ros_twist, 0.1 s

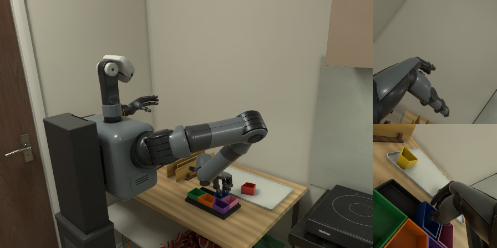R 494 -152 46, 6 -14 -99, 100 0 6, 17, tips 17 30 123, 25 64 124, 6 63 125, -13 41 65. L 521 341 388, 49 -87 -8, -84 -44 -32, 96, tips 17 13 122, 29 -106 123, 6 -107 125, -18 -107 121. Base. Camera -517 -899 795, 69 66 -31, 68 -73 -3

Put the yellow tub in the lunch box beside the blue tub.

right_twist: {linear: {x: 0.001, y: 0.000, z: 0.015}, angular: {x: 0.00, y: 0.00, z: 0.00}}
right_gripper: {position: 0.017}
right_thumb: {thumb_x: 0.000, thumb_y: 0.000, thumb_z: 0.000}
right_index: {index_x: 0.000, index_y: 0.000, index_z: 0.000}
right_middle: {middle_x: 0.000, middle_y: 0.000, middle_z: 0.000}
right_ring: {ring_x: 0.000, ring_y: 0.000, ring_z: 0.000}
left_twist: {linear: {x: 0.000, y: 0.000, z: 0.000}, angular: {x: 0.00, y: 0.00, z: 0.00}}
left_gripper: {position: 0.096}
left_thumb: {thumb_x: 0.000, thumb_y: 0.000, thumb_z: 0.000}
left_index: {index_x: 0.000, index_y: 0.000, index_z: 0.000}
left_middle: {middle_x: 0.000, middle_y: 0.000, middle_z: 0.000}
left_ring: {ring_x: 0.000, ring_y: 0.000, ring_z: 0.000}
cmd_vel: {linear: {x: 0.000, y: 0.000}, angular: {z: 0.00}}
